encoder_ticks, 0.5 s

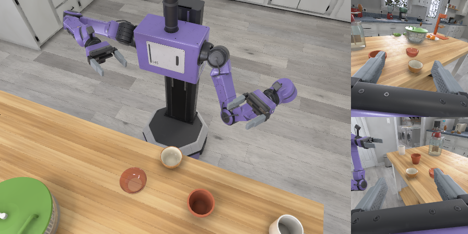R joints 141 84 68 137 123 29 -32, 411 -99 259, 45 88 -16, 89 -43 16, 94. L joints 29 25 -129 120 41 130 -73, 427 414 216, 78 -62 -7, -62 -78 -5, 94. Torso joints 636. Camera 979 391 896, -55 -22 -81, -37 93 0
3654,2999,2824,3609,3451,2382,1687,94,2383,2327,582,3416,2515,3523,1220,94,636

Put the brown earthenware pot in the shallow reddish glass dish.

3735,2555,2646,3451,3130,2174,2377,94,2383,2327,583,3415,2516,3524,1219,94,636
